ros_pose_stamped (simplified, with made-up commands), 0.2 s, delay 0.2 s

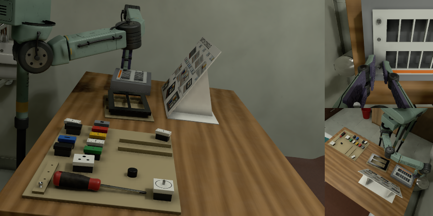R 335 614 69, 0 0 -100, 28 -96 0, 15. Base. Camera 939 -1144 454, -21 93 -29, 95 26 14
pose: {position: {x: 0.3354, y: 0.6140, z: 0.0687}, orientation: {x: -0.990, y: -0.144, z: -0.002, w: 0.002}}
gripper: {position: 0.0146}
base: {forward: 0.0000, left: 0.0000, turn_left: 0.000}

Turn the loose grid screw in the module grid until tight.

pose: {position: {x: 0.3317, y: 0.6187, z: 0.0684}, orientation: {x: -0.821, y: -0.571, z: -0.003, w: 0.001}}
base: {forward: -0.0001, left: 0.0001, turn_left: 0.000}
